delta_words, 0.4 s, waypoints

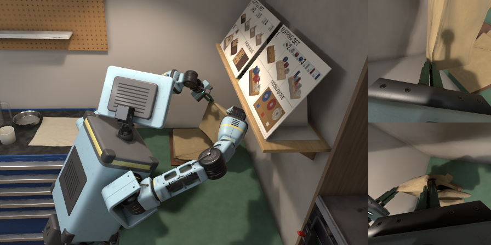R 302 908 1383, 12 63 77, 55 60 -58, 4. L 189 901 1569, 60 75 29, -69 66 -29, 5. Base. Camera 1241, 2 56 83, 100 -4 0

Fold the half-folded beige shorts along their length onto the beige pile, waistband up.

R up 2 away 31 tipaway 4 cw 9 tipleft 2 close 2 L right 36 up 2 away 48 tipaway 11 cw 7 tipleft 2 open 2 B500500500
